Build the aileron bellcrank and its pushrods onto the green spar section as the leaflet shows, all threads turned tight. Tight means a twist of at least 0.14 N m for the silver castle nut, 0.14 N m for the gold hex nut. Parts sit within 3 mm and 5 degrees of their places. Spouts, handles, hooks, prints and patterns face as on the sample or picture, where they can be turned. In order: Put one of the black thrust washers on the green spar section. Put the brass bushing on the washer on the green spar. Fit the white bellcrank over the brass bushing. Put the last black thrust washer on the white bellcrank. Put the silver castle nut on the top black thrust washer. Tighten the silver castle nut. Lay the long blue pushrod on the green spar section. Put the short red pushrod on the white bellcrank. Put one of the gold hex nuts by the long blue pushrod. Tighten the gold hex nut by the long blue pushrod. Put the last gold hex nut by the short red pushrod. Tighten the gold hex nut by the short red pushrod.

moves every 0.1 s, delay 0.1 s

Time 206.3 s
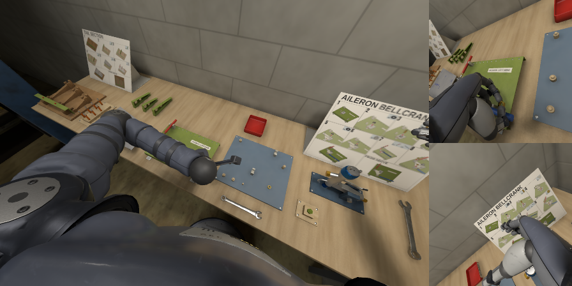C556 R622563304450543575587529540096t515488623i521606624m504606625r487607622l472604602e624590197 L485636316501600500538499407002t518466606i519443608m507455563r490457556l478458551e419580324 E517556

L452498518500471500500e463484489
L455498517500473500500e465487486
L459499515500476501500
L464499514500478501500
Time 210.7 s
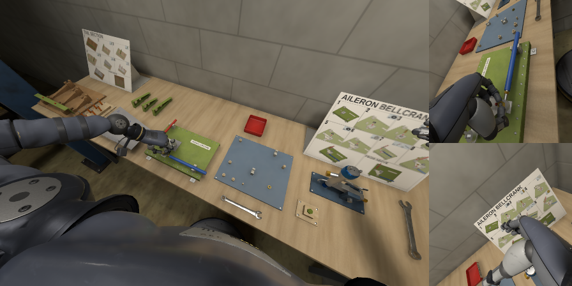C556 R622563304450543575587529540096t515488623i521606624m504606625r487607622l472604602e624590198 L442642334499600500400499499002t518466607i518443608m507455563r490457556l478458551e373556288 E517556

L502500499500555500500
L502501498500555500500
L501501498500556500500e527510536
L500500499500550501500
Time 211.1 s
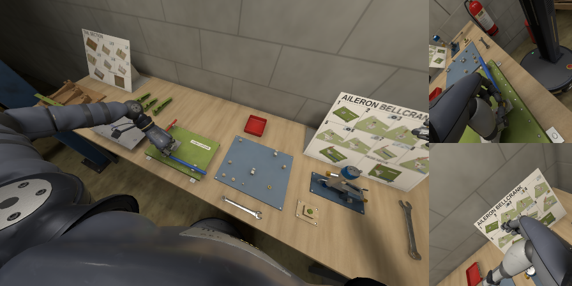C556 R622563304450543575587529540096t515488623i521606624m504606625r487607622l472604602e624590197 L443642333501600500430500572002t518467607i518443608m507455563r490457556l478458551e383561303 E517556

L500500499500541501500t501491496i502509495
L500501500500527501500t500496498i501504498
L500501500500512501500t500501500i500499500
Lt500502500i500498500
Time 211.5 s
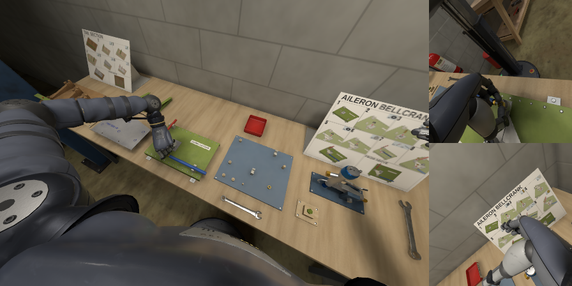C556 R622563304450543575587529540096t515488623i521606624m504606625r487607622l472604602e624590197 L443642333500600499475501597002t518466607i519443608m507455563r490457556l478458551e389562310 E517556

Lt500504501i500497500
Lt499504500i499496499
Lt500503500i499497500
Lt500501499i499496500m500501504r500502504l500501503
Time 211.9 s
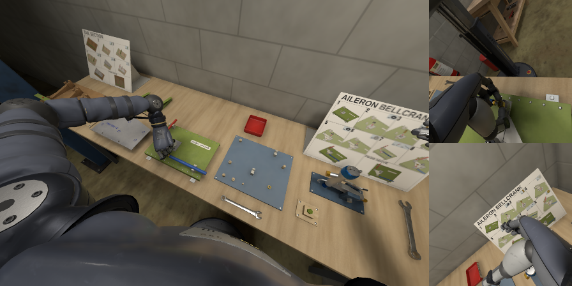C556 R622563304450543575587529540096t515488623i521606624m504606625r487607622l472604602e624590197 L443642333499600499476500597008t518471607i518439607m507455563r490457556l478458551e389562310 E517556

Lm500502507r500501503
L500500500500492500500t500499500m500501508r500502507l501502506
L500500500500478500500m500500506r500500504l500501503
L499500500501463500500m500500505r500500504l500500503e481493480
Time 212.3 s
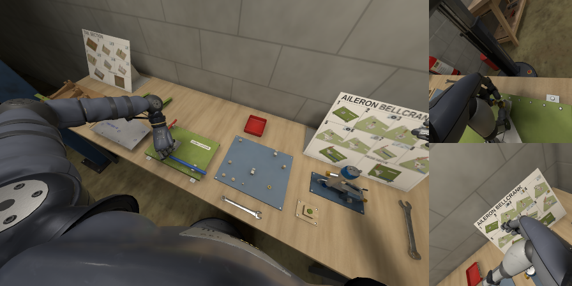C556 R622563304450543575587529540096t515488623i521606624m504606625r487607622l472604602e624590197 L443642333499600499467500594009t518471607i518436608m507457570r490459561l478460555e387562308 E517556

L499500501501452499500r500500502l500500502
L499499501500447499500r500500502
L499499500500445500500r500500502
L499499501500445500500r500500502l501500501
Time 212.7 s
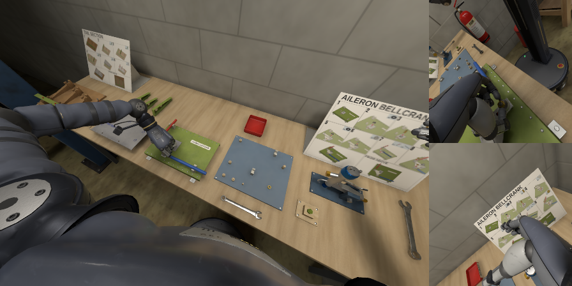C556 R622563304450543575587529540096t515488623i521606624m504606625r487607622l472604602e624590197 L443642333499600499414500550009t518470607i518436608m507457574r490459564l478460558e377558294 E517556

L499500501501445500500r500501501
L499500500501453500500r500501501
L499499499501464499500l500501501
L500499500501472499500
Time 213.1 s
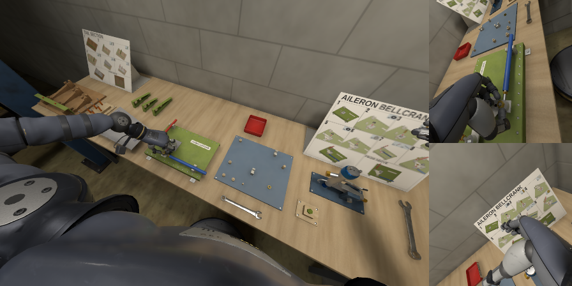C556 R622563304450543575587529540096t515488623i521606624m504606625r487607622l472604602e624590198 L442642334499600499402499479009t518470607i518436608m507457574r490460566l479460559e371553282 E517556

L500500500500475499500
L500500500500476500500
L500500499500477500500l501500500
L499500499500477500500
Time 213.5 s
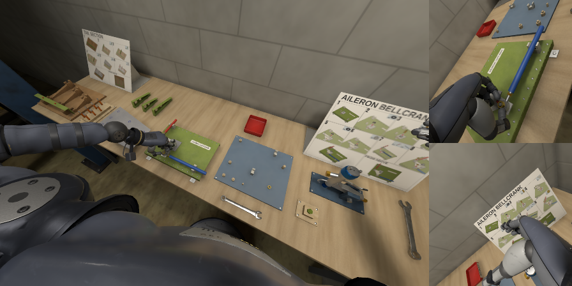C556 R622563304450543575587529540096t515488623i521606624m504606625r487607622l472604602e624590197 L442642333500600500416500445009t518470607i518436608m507457574r490460566l478461560e370552278 E517556

L499500500500477500500
L500500500500477500500
L500500500500475500500
L500500500500470500500
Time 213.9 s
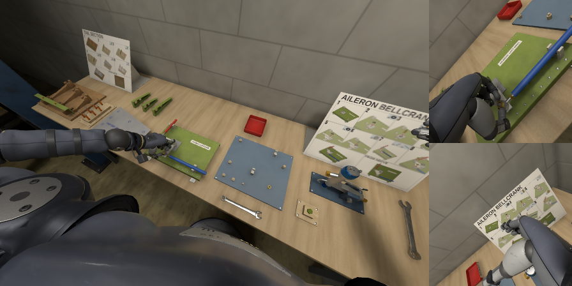C556 R622563304450543575587529540096t515488623i521606624m504606625r487607622l472604602e624590197 L442642333500600499439499420009t518470607i518436608m507457574r490460566l479461560e369552278 E517556

L499499501500466500500
L499499501501462500500
L500499500501455500500e513515530
L500500500500448500500
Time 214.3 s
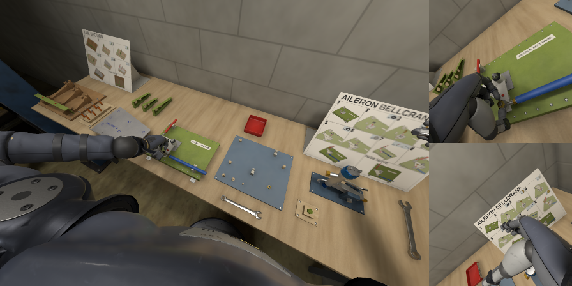C556 R622563304450543575587529540096t515488623i521606624m504606625r487607622l472604602e624590198 L442642333500600500488500401009t518470607i518436608m507457574r490460566l479461560e372556286 E517556

L500499501500445500500
L500501498499445500500
L500501498499445501500
L500500498499447501500
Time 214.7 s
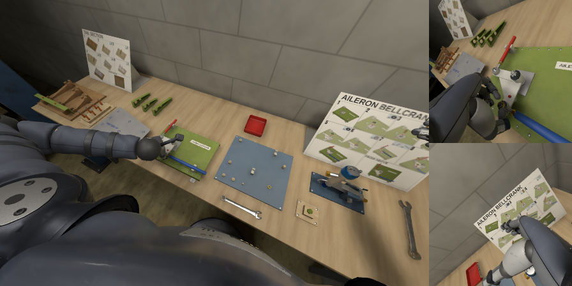C556 R622563304450543575587529540096t515488623i521606624m504606625r487607622l472604602e624590197 L441642333502600501563500422009t518470607i518436608m507457574r490460566l479461560e384566303 E517556

L501500498499455501500e527515525
L501501499499466501500
L501500500499482501500
hold
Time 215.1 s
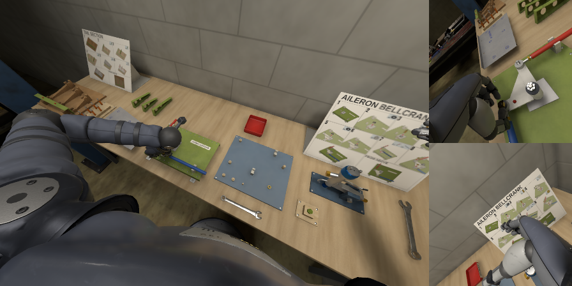C556 R622563304450543575587529540096t515488623i521606624m504606625r487607622l472604602e624590197 L442642332500600501596500471009t518470607i518436608m507457574r490460566l479461560e392571310 E517556

hold
Lt500495500i501505500
hold
Li501505500
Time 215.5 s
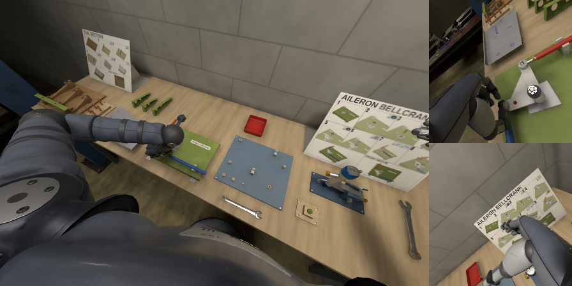C556 R622563304450543575587529540096t515488623i521606624m504606625r487607622l472604602e624590198 L442642332500600500596501472006t518468607i518438608m507457574r490460566l479461560e393571310 E517556

Lt500499500i500505500
Lt500504500i500505500
Lt500501499i500502499
Lt501496497i501504497m500500498r500500497l500499498
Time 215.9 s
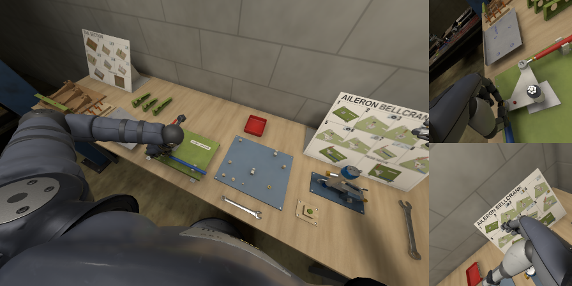C556 R622563304450543575587529540096t515488623i521606624m504606625r487607622l472604602e624590198 L442642332500600500596501472003t518468607i518443608m507457574r490460566l479461560e392571310 E517556

Lt501491496i502507495m500500497l501500497
Lm500500497r500500497
Lt501491496i502509496m500500497r500500497l501500497
Lm500500497r500500497
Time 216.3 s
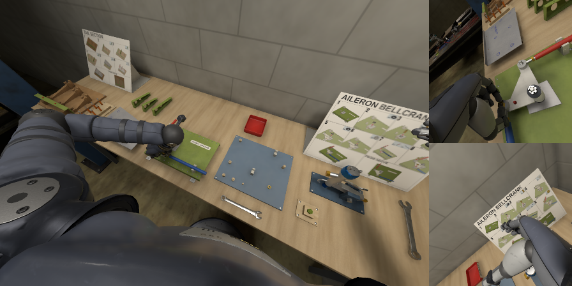C556 R622563304450543575587529540096t515488623i521606624m504606625r487607622l472604602e624590198 L442642332500600500596500472002t518467606i519443607m507457571r490460563l479461557e392571310 E517556

Lt501491496m500500497l500500498
Li500509495m500500497r500500497l500500498
L500501500500504499500
L500501500500516499500m500500497r500499497l500499498
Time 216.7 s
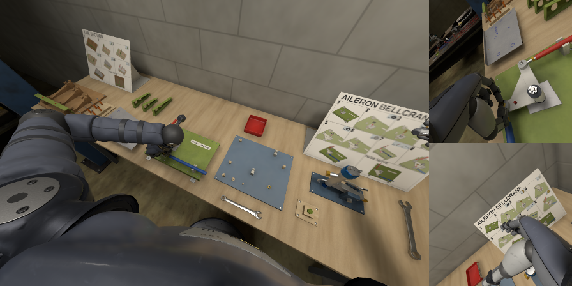C556 R622563304450543575587529540096t515488623i521606624m504606625r487607622l472604602e624590198 L442642332500600500596500471001t517466607i519443608m507457567r490460560l479461554e392571310 E517556

L499501500500531500500
L499501501500544500500
L499501501500552500500m500499498r500499499l500499499
L499501501500555500500
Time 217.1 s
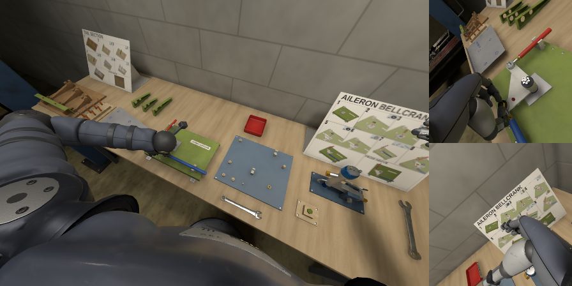C556 R622563304450543575587529540096t515488623i521606624m504606625r487607622l472604602e624590198 L442642333501600500570499429002t518466607i518443608m507457565r490459557l478460552e383565301 E517556

L500501501500556500500
L500501501500556500500m500499499r500499499l500499499
L500501501501553500500
L500501500501546500500
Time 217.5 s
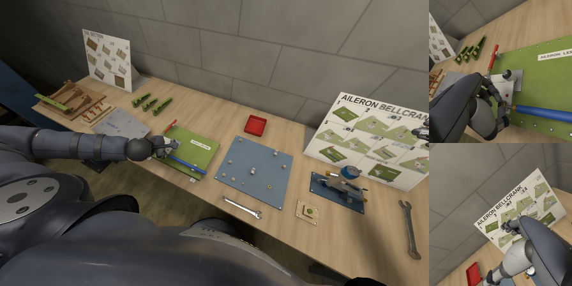C556 R622563304450543575587529540096t515488623i521606624m504606625r487607622l472604602e624590198 L442642333500600499496499400002t518467607i518443608m507455563r490458557l478458551e372555284 E517556

L500501500500539500500
L500501500500535500500
L500501500500530499500
L499501500500525499500
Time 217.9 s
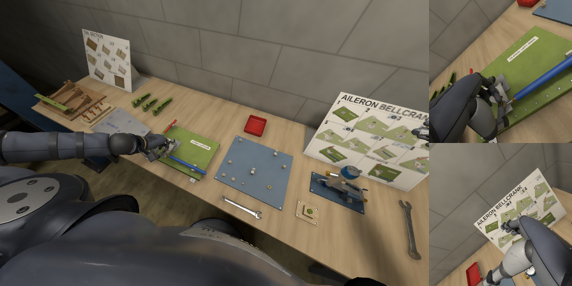C556 R622563304450543575587529540096t515488623i521606624m504606625r487607622l472604602e624590197 L442642333499600500443499418003t518467607i518443608m507455563r490458556l478458551e369551278 E517556

L499501500500523500500
L500501500500522500500
L500501501500522500500
L500501501500524500500
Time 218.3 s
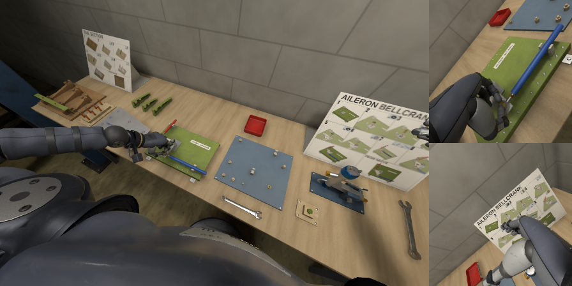C556 R622563304450543575587529540096t515488623i521606624m504606625r487607622l472604602e624590198 L442642333500600499419500441003t518467607i518443608m507455563r490458556l478458551e369551279 E517556

L500501500500525500500
L500501500500525500500
L501501500500526500500
L501501500500536500500
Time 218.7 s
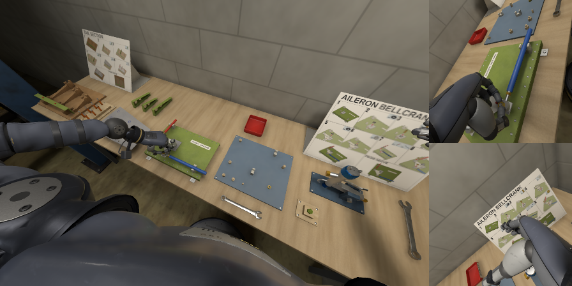C556 R622563304450543575587529540096t515488623i521606624m504606625r487607622l472604602e624590198 L442642333500600499403500474003t518467607i518443608m507455563r490458556l478458551e371554282 E517556

L501501500500548500500e513509530
L501501500500554500500
L501501500500555500500
L501501498499556500500
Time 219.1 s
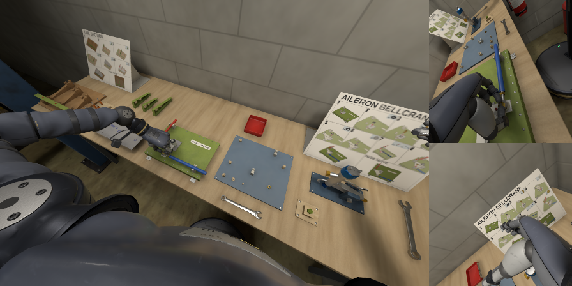C556 R622563304450543575587529540096t515488623i521606624m504606625r487607622l472604602e624590197 L443642333500600500409500542003t518467607i518443608m507455563r490458556l478458551e378558296 E517556

L501501498500555501500
L500501499500549501500e525507530
L500501500500540501500t501492496i502508496r499499500
L499501500500525501500t500496498i500503498r500499500
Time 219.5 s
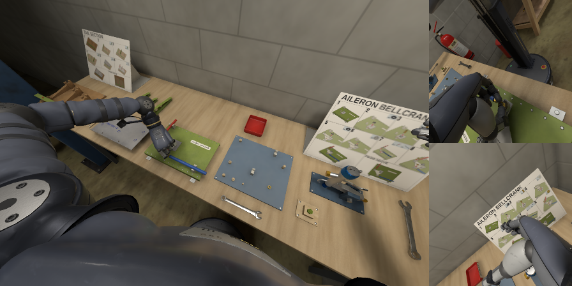C556 R622563304450543575587529540096t515488623i521606624m504606625r487607622l472604602e624590197 L443642333501600500462500592003t518467607i518443608m507455563r490458556l478458551e388562308 E517556

Lt500501500i500499500r500501500
Lt500502500i499498500r500501500
Lt500504500i500497500
Lt500505500i499496500
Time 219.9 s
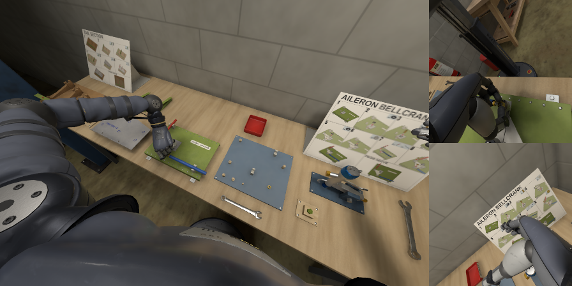C556 R622563304450543575587529540096t515488623i521606624m504606625r487607622l472604602e624590198 L443642333500600500476500597005t518468606i518441608m507455563r490458556l478458551e389562309 E517556

Lt500502500
Li500496500m500501503r500500502l500501501
Lm500501506r500503503l501503503
L500500500500489500500i500498500r500501506l500501504
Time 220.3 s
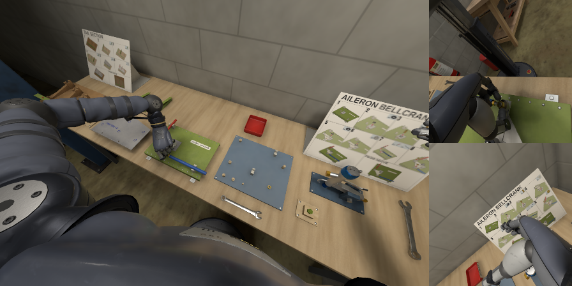C556 R622563304450543575587529540096t515488623i521606624m504606625r487607622l472604602e624590197 L443642333500600500476500597009t518471606i518437608m507456564r490458557l478459551e389562309 E517556

L500500500500474500500m500500506r500501504l501501503
L499500500500461500500m500500506r500500503l500499504
L499500501500451500500r500500502l501501504
L499499501500446500500r500500502l501501504e475486468
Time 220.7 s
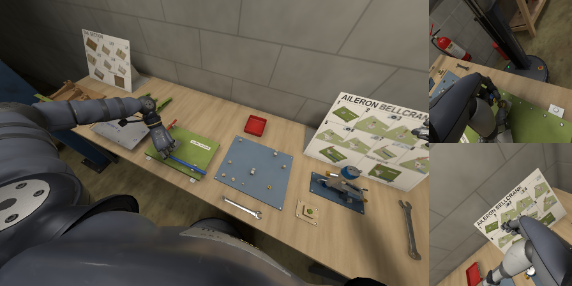C556 R622563304450543575587529540096t515488623i521606624m504606625r487607622l472604602e624590197 L443642333499600500437500578010t518471606i518436608m507456572r490460562l478460556e382561301 E517556

L499499501500445500500m500500501r500500502
L499499501501445499500r500500502
L499500500501446499500r500500502
L499500500501455500500
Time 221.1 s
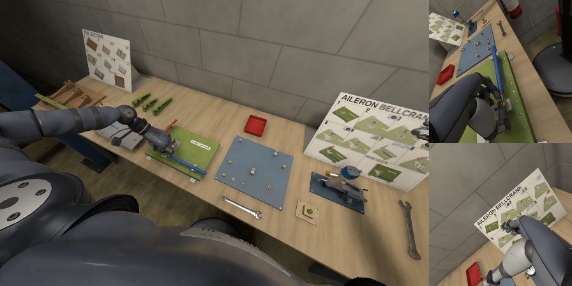C556 R622563304450543575587529540096t515488623i521606624m504606625r487607622l472604602e624590197 L442642333499600499400499508010t518471606i518436608m507456574r490460565l479461559e372555286 E517556

L500500500500466500500
L500500500500473499500
L500500500500475500500
L499500499500476500500
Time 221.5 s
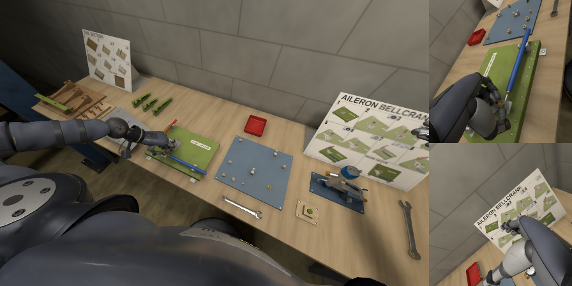C556 R622563304450543575587529540096t515488623i521606624m504606625r487607622l472604602e624590197 L442642333500600499409499459010t518471606i518436608m507456574r490460566l479461559e370552280 E517556

L500499499501477500500
L499500500500477500500
L500500500500477500500
L500500501500477500500
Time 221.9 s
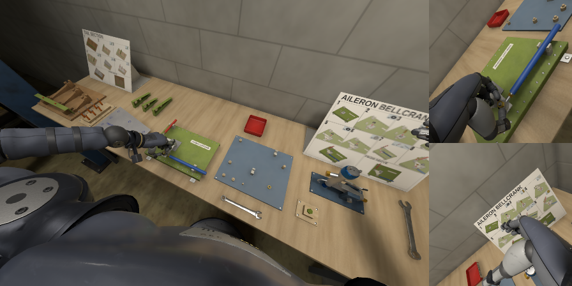C556 R622563304450543575587529540096t515488623i521606624m504606625r487607622l472604602e624590198 L442642333500600499428499431010t518471606i518436608m507456574r490460566l479461559e369551278 E517556

L500500501500475500500
L499500500500469500500
L499500500501465500500
L500499500501461500500
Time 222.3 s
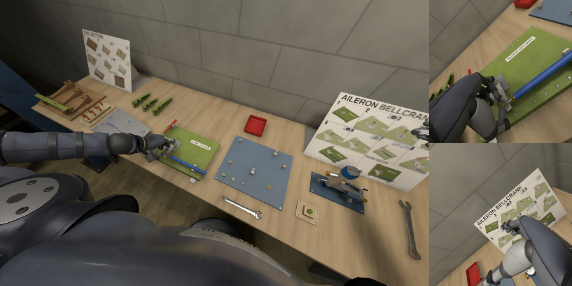C556 R622563304450543575587529540096t515488623i521606624m504606625r487607622l472604602e624590197 L442642333500600499462499408010t518471606i518436608m507456574r490460566l479461559e370553280 E517556

L500499500500453500500
L500500500500447500500e522521542
L500501500500445500500
L500500500500445501500
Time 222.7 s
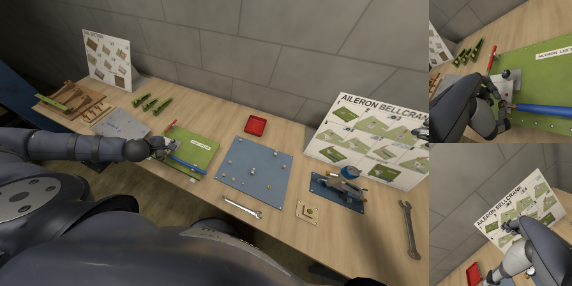C556 R622563304450543575587529540096t515488623i521606624m504606625r487607622l472604602e624590198 L442642333501600500531500405010t518471606i518436608m507456574r490460566l479461559e378561296 E517556

L501501498499445501500
L501500498499448501500e531519532
L501500498499456501500
L501500499499469500500
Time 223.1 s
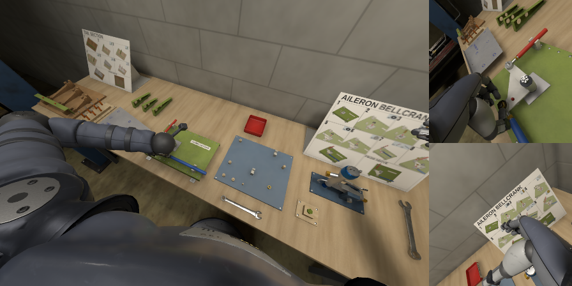C556 R622563304450543575587529540096t515488623i521606624m504606625r487607622l472604602e624590197 L442642333500600501589500454010t518471606i518436608m507456574r490460566l479461559e390570309 E517556

L500501499499485500500
hold
hold
Lt499495500i500505500
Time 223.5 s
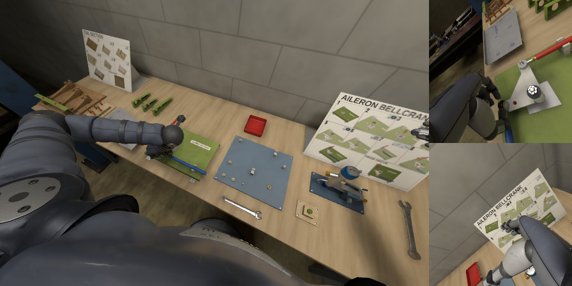C556 R622563304450543575587529540096t515488623i521606624m504606625r487607622l472604602e624590197 L442642332500600501596500473010t518471606i518436608m507456574r490460566l479461559e392571310 E517556

L501500500
Li501505500
Lt500503500i501505500
Li500505500
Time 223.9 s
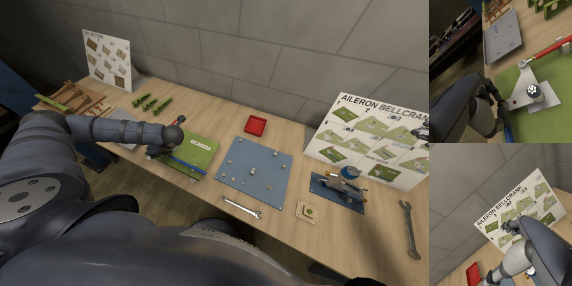C556 R622563304450543575587529540096t515488623i521606624m504606625r487607622l472604602e624590197 L442642332500600500596500472003t517466607i518440608m507456574r490460566l479461559e392571310 E517556

Lt501501499i500501499
Lt501495498i501503497m500500498r500499498l500500498
Lt501491496i501506495m500500497r500500497l500500497
Li501507496
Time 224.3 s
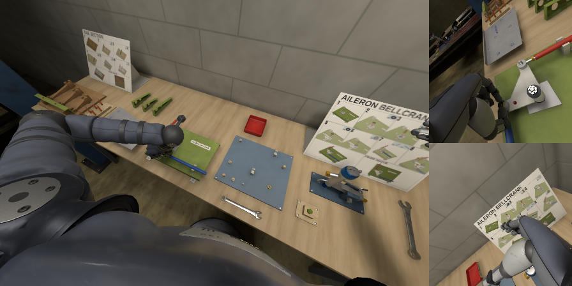C556 R622563304450543575587529540096t515488623i521606624m504606625r487607622l472604602e624590197 L442642332500600500596500472003t518467606i519443607m507456573r490460565l479461558e392571310 E517556

Lt501491496i502508496m500500497r500500497l501499497
Li502509496m500500497r500500497
Lm500500497l501499498
Lm500500497r500500497l500500498
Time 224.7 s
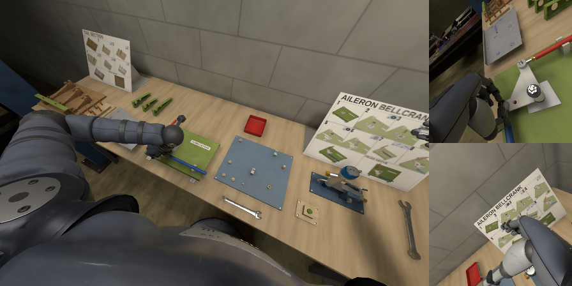C556 R622563304450543575587529540096t515488623i521606624m504606625r487607622l472604602e624590198 L442642332500600500596500472002t518466606i520443607m507456569r490460561l479460555e392571310 E517556

hold
Lm500500497r500499497l500500498
L500500501500507500500
L500501501500520500500m500500497l500499498
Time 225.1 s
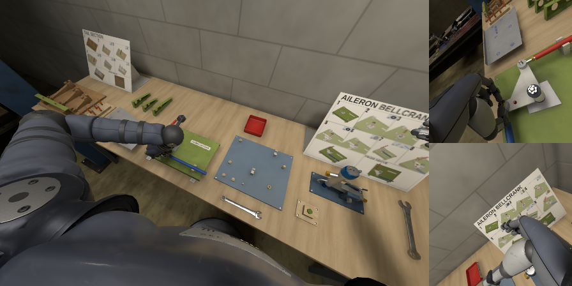C556 R622563304450543575587529540096t515488623i521606624m504606625r487607622l472604602e624590197 L442642332500600500596500471002t518466606i520443608m507456566r490460558l479460553e392571310 E517556

L499501501500534500500
L499501501500545500500m500499498r499499499
L499501502500552500500e469477470
L500501502500555500500
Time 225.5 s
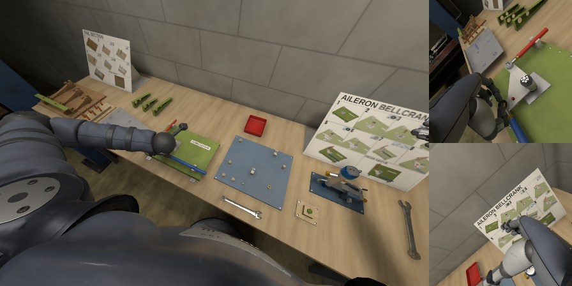C556 R622563304450543575587529540096t515488623i521606624m504606625r487607622l472604602e624590198 L441642333500600500567500426002t518466606i520443608m507455563r490459557l479459551e382565301 E517556

L500501501500555500500r500499499l500499500
L500501501500555500500
L500501501500552500500
L500501500500544500500
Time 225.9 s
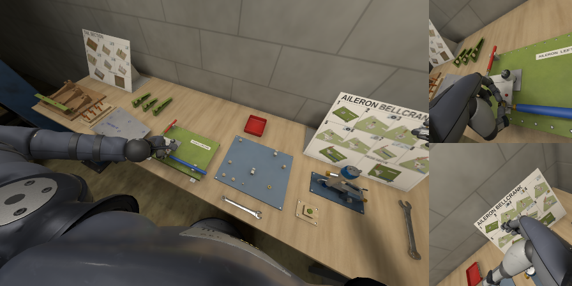C556 R622563304450543575587529540096t515488623i521606624m504606625r487607622l472604602e624590198 L442642333500600500492500400002t518466606i520443608m507455563r490458556l478458551e372555283 E517556

L500501500499538499500
L500501500499534499500
L500501501500528499500
L500501500501524500500
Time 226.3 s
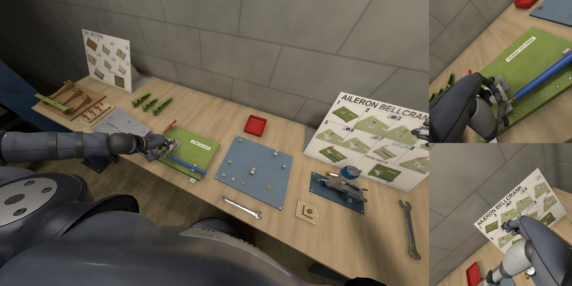C556 R622563304450543575587529540096t515488623i521606624m504606625r487607622l472604602e624590197 L442642333500600499441499419002t518466606i520443607m507455563r490458556l478458551e369551278 E517556

L500501500500522500500
L500501500500522500500
L500501500500523500500
L500501500500524500500
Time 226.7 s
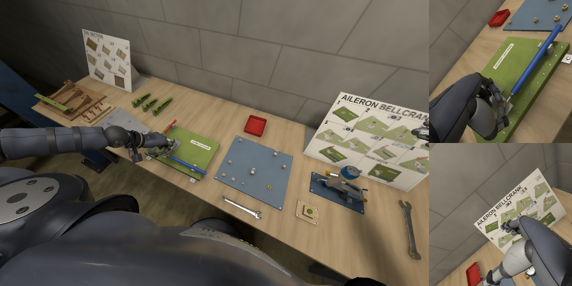C556 R622563304450543575587529540096t515488623i521606624m504606625r487607622l472604602e624590197 L442642333500600500418500443002t518466606i520443608m507455563r490458556l478458551e370552279 E517556

L500501500500525500500
L500501500500526500500
L501501500500528500500
L501501500500538500500
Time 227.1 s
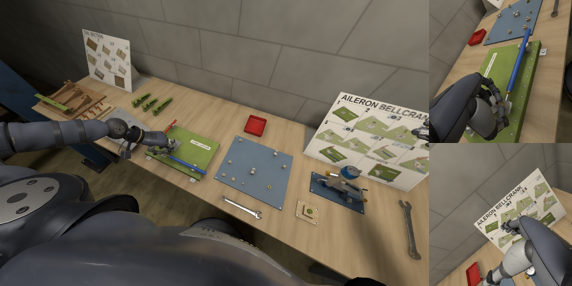C556 R622563304450543575587529540096t515488623i521606624m504606625r487607622l472604602e624590198 L442642333500600500403500476002t518466606i520443608m507455563r490458556l478458551e371554283 E517556

L501501499500549500500e514509531
L501501499500554500500
L501501499500556500500
L501501499500556500500
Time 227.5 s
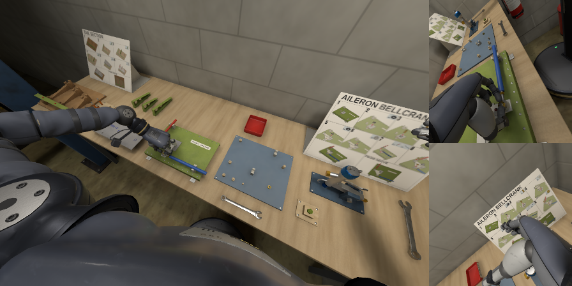C556 R622563304450543575587529540096t515488623i521606624m504606625r487607622l472604602e624590197 L443642333500600500411500545002t518466606i520443608m507455563r490458556l478458551e379558297 E517556

L500501499500554501500
L500501499500547501500
L500500500500537501500t501493497i500506497
L500500500500521501500t500498499i500502499
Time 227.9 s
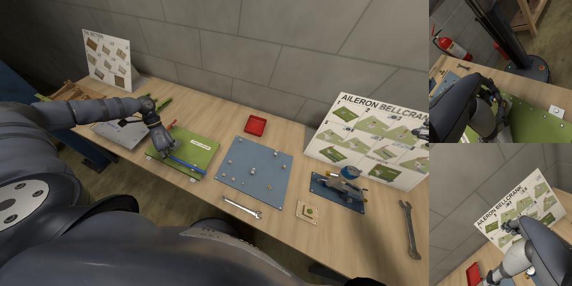C556 R622563304450543575587529540096t515488623i521606624m504606625r487607622l472604602e624590197 L443642333501600500464501593002t518466606i520443608m507455563r490458556l478458551e388562308 E517556

Lt500501500i500499500
L499501500t500503500i501498500
Lt500504500i500496500
Lt500505501i500496500
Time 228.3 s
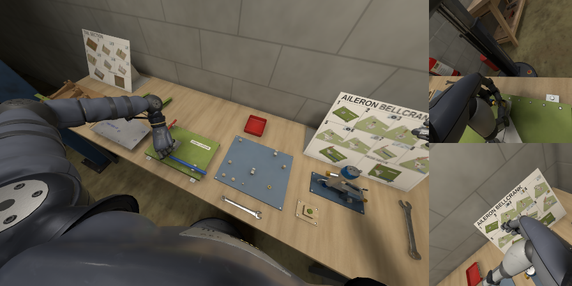C556 R622563304450543575587529540096t515488623i521606624m504606625r487607622l472604602e624590198 L443642333500600500475500597005t518468606i520441608m507455563r490458556l478458551e389563309 E517556

Lt500502500i500496500m500500501r500500501l500500501
L500500500500501500500i499497500m500501505r500500503l501502503
L500500500500498500500m500501506r500501503l500501503
L500500500500486500500t500499500m500500506r500502507l501502505e494494495
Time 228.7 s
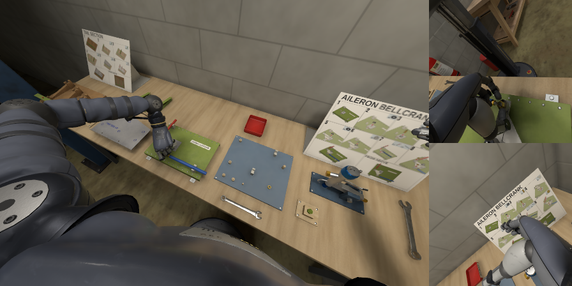C556 R622563304450543575587529540096t515488623i521606624m504606625r487607622l472604602e624590197 L443642333500600500476500597010t518471607i519436608m507456565r490458558l478459553e389563309 E517556

L500500500500472500500i499500500m499500506
L500499501501459500500m499500505r500500504l500500503
L499499501501450500500m500501504r500500502l500500502
L498500500500445500500m500500502r500500502l500500502
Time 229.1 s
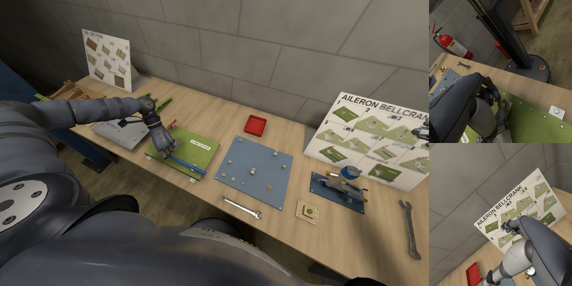C556 R622563304450543575587529540096t515488623i521606624m504606625r487607622l472604602e624590197 L443642333499600500434499575009t518470607i518436608m506456572r490459564l478460557e381560300 E517556

L499500500500445499500
L499500501500445499500
L499499501501447500500
L499499500501457500500
